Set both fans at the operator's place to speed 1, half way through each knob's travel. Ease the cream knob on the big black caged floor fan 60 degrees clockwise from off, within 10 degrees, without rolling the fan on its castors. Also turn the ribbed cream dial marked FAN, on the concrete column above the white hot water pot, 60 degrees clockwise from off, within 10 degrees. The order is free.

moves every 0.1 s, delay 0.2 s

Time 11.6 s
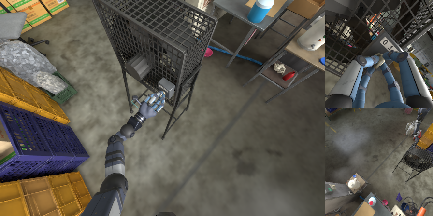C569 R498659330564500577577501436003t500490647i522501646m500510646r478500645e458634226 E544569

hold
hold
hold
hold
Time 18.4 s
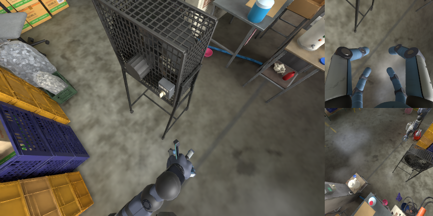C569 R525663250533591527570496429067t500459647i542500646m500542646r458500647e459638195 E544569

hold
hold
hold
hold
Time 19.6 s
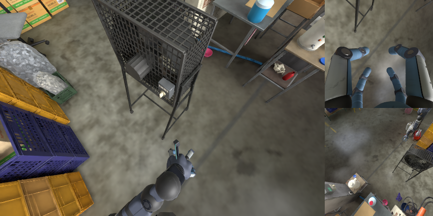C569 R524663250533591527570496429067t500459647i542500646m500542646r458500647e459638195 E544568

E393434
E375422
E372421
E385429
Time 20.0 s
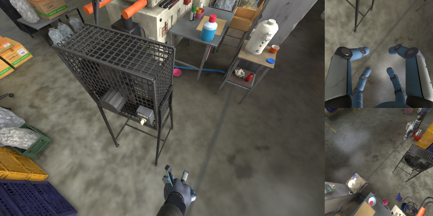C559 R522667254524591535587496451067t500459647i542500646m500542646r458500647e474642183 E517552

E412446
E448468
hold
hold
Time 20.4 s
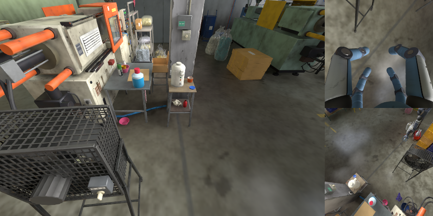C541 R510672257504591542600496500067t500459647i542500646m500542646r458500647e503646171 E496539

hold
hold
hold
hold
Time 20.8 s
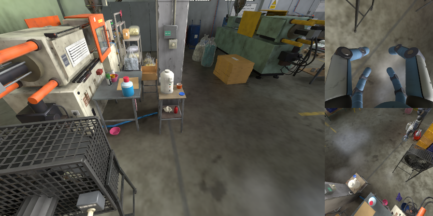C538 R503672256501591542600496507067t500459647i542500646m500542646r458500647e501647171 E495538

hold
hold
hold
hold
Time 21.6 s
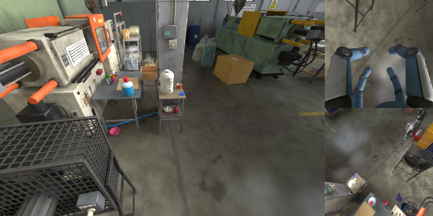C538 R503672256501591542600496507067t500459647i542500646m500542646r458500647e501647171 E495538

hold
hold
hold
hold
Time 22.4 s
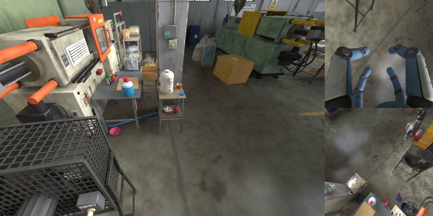C538 R503672256501591542600496507067t500459647i542500646m500542646r458500647e501647171 E495538

B513497500
B516496500
B520495500
B523495500
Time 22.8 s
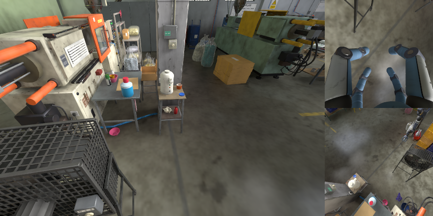C538 R507672259500591543600496508067t500459647i542500646m500542646r458500647e507647173 E495538

B526494500
B529493500
B533492500
B536492500
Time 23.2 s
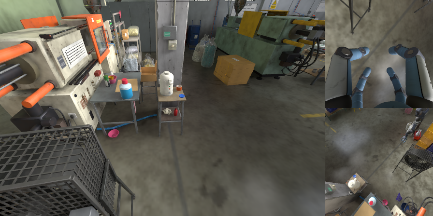C538 R503671258500591542600496509067t500459647i542500646m500542646r458500647e503646173 E495538

B539491500
B542490500
B545490500
B547489501
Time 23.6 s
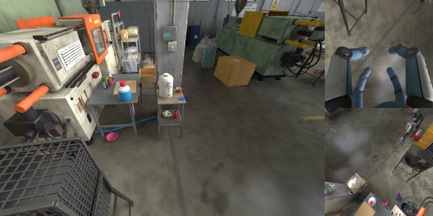C538 R504674260500591543600496508067t500459647i542500646m500542646r458500647e503649175 E495538

B550489501
B553488500
B555487500
B557486500
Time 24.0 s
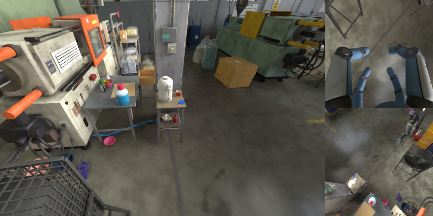C538 R504675266500590543600496508067t500459647i542500646m500542646r458500647e503650180 E495538

B560486500
B562486500
B564486500
B565485500
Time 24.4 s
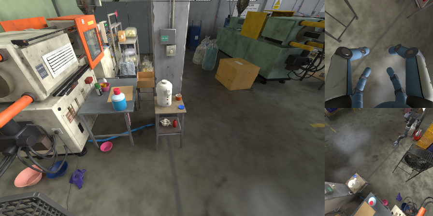C538 R507675267500590543600496508067t500459647i542500646m500542646r458500647e506650178 E495538

B567485500
B568484500
B569484501
B570484501
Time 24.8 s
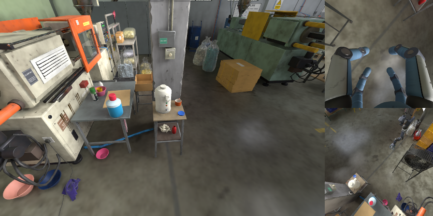C538 R507672263500590543600496509067t500459647i542500646m500542646r458500647e507647177 E495538

B572484500
B573483500
B573483500
B573483500
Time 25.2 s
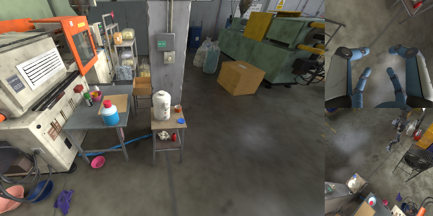C538 R506672265500590543600496509067t500459647i542500646m500542646r458500647e507647180 E495538

B573483500
B574483500
B574483500
B573483501
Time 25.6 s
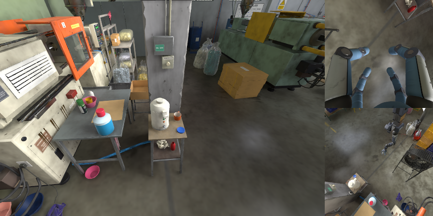C538 R507673265500591543600496508067t500459647i542500646m500542646r458500647e506647180 E495538

B573483501
B572483500
B571484500
B571484500
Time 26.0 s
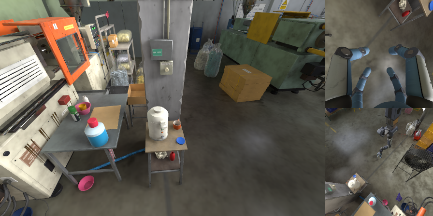C538 R507672269500590543600496509067t500459647i542500646m500542646r458500647e506647179 E495538

B570484500
B568484500
B566485500
B565485500
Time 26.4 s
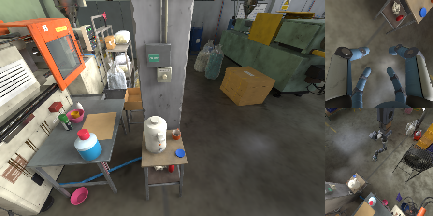C538 R507676263500590543600496509067t500459647i542500646m500542646r458500647e507651177 E495538

B564485500
B562486501
B560486501
B557487500
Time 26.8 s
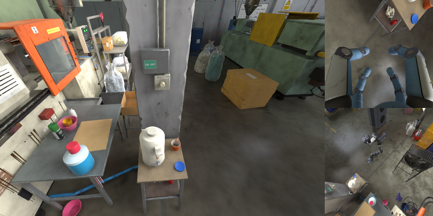C537 R506671267500590543600496509067t500459647i542500646m500542646r458500647e506646178 E495538

B555487500
B553488500
B550489500
B547489500
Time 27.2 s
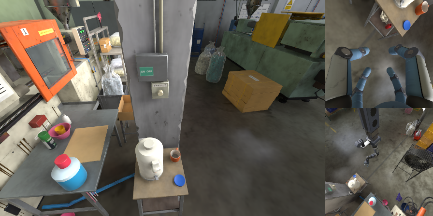C538 R507672266500591543600496508067t500459647i542500646m500542646r458500647e507647180 E495538

B545489500
B542490500
B539491500
B535492500
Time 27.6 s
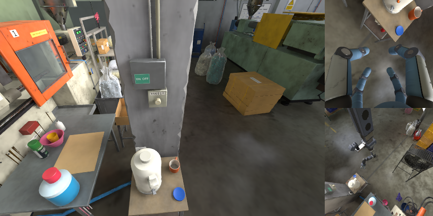C537 R508671265500591543600496508067t500459647i542500646m500542646r458500647e507646177 E495538

B532493500
B529494500
B527494500
B523494500
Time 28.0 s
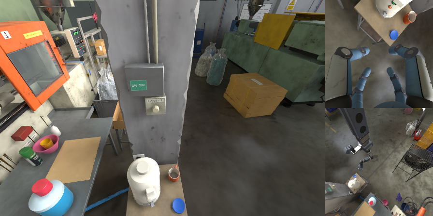C538 R508671262500591543600496509067t500459647i542500646m500542646r458500647e509646176 E495538

B519495500
B516497500
B513498501
B509498501
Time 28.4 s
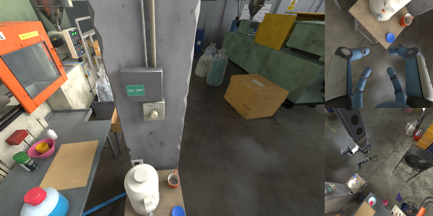C538 R506673259500591542600496508067t500459647i542500646m500542646r458500647e505648173 E495538

B505498500
hold
hold
hold
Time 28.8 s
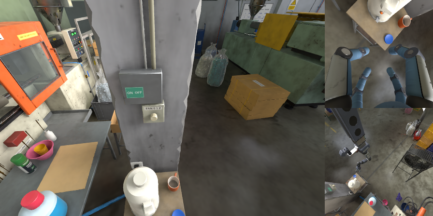C538 R504673256501591542600496507067t500459647i542500646m500542646r458500647e503648170 E495538

hold
hold
hold
hold
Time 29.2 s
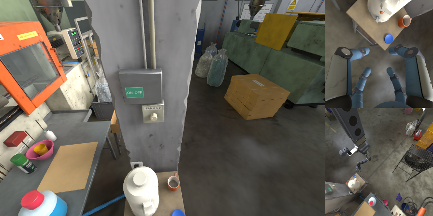C538 R504673256501591542600496507067t500459647i542500646m500542646r458500647e503648170 E495538

hold
hold
hold
hold
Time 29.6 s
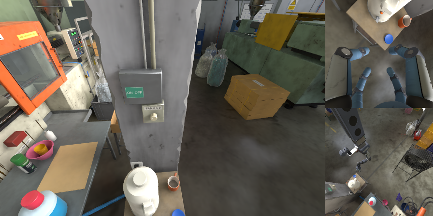C538 R504673256501591542600496507067t500459647i542500646m500542646r458500647e503648170 E495538

hold
hold
hold
hold
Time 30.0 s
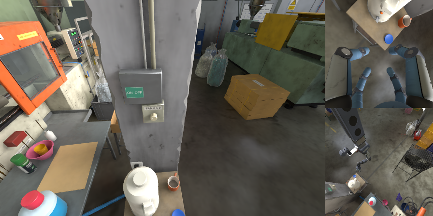C538 R504673256501591542600496507067t500459647i542500646m500542646r458500647e503648170 E495538

hold
hold
hold
hold
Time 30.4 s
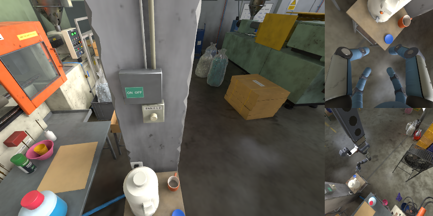C538 R504673256501591542600496507067t500459647i542500646m500542646r458500647e503648170 E495538

hold
hold
hold
hold
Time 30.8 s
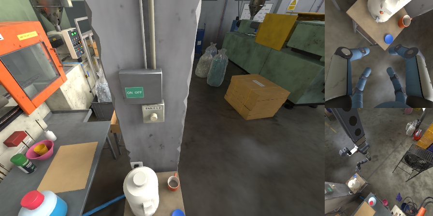C538 R504673256501591542600496507067t500459647i542500646m500542646r458500647e503648170 E495538

hold
hold
hold
hold
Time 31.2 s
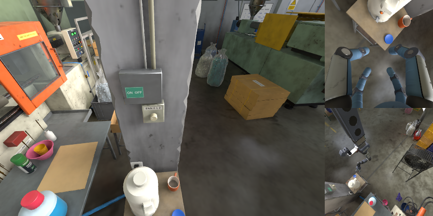C538 R504673256501591542600496507067t500459647i542500646m500542646r458500647e503648170 E495538

hold
hold
R499494509503499500500
R498487519507499500500
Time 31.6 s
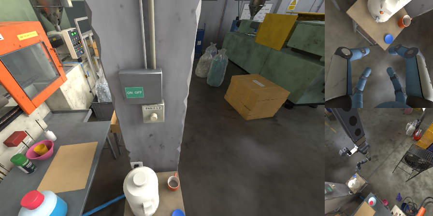C538 R504673256501591542600496507067t500459647i542500646m500542646r458500647e503648170 E495538

R497481529511498500500
R496476535514498499500
R495474537514498499500
R495474537514497499500
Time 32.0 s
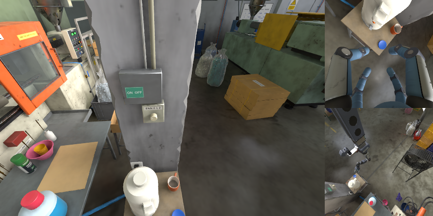C538 R503665268500583556599494509067t500459647i542500646m500542646r458500647e503648176 E495538

R495473537515497499500
R495473537515498500500
R494473537515498499500
R494473536514497499500
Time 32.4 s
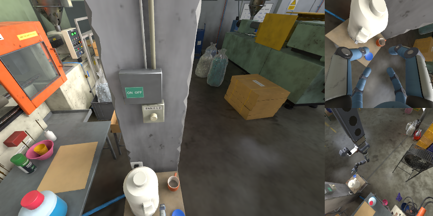C538 R501653285499569572599491511067t500459647i542500646m500542646r458500647e503648185 E495538

R495472535514497499500
R494472536514498499500
R494472536514498499500
R494471536514498499500
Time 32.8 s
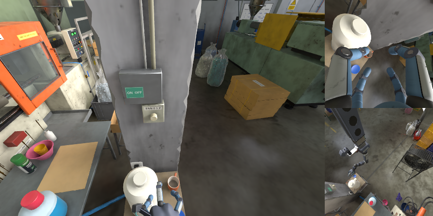C538 R499639304497551586598486512067t500459647i542500646m500542646r458500647e503647195 E495538

R494471535514499499500
R494471535514499499500
R494471534514498498500
R495470535514498498500
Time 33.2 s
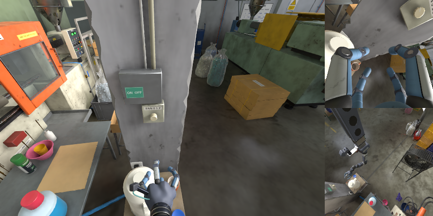C538 R496627318496535594598482511067t500459647i542500646m500542646r458500647e501644205 E495538

R494470534513499499500
R493470534513499499500
R493470534513499498500
R494471532513499498500
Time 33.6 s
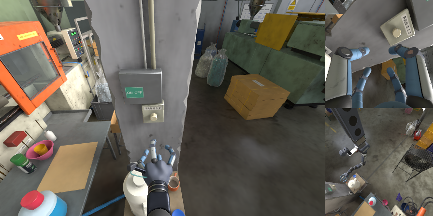C538 R494613333495516599597478509067t500459647i542500646m500542646r458500647e501640215 E495538

R495477524510499499500
R497486515506499500500
R498493507503500500500
R500498503
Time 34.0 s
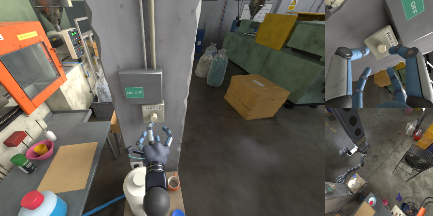C538 R492603344494501600596475507067t500459647i542500646m500542646r458500647e500635224 E495538

hold
R500500500
hold
hold
